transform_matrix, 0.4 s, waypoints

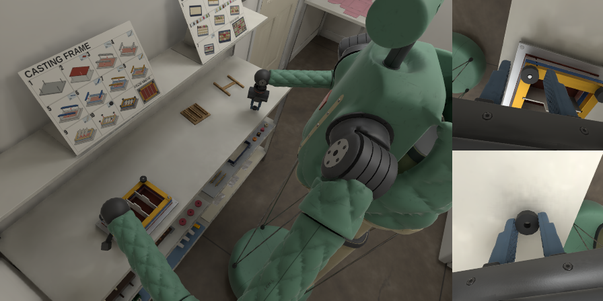R 393 -566 853, 0 0 -100, -100 -10 0, 28. L 664 391 933, -1 0 -100, 97 -22 -1, 45. Base. Camera 308 741 2027, 10 -62 -78, -95 -29 12
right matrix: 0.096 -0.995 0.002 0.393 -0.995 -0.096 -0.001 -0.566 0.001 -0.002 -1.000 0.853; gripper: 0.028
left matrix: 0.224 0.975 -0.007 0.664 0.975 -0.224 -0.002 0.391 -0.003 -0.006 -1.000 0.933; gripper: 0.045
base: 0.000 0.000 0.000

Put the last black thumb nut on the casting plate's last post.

right matrix: 0.568 -0.823 0.002 0.414 -0.823 -0.568 -0.003 -0.493 0.004 0.000 -1.000 0.876; gripper: 0.019
left matrix: 0.227 0.974 -0.007 0.663 0.974 -0.227 0.001 0.392 -0.001 -0.007 -1.000 0.933
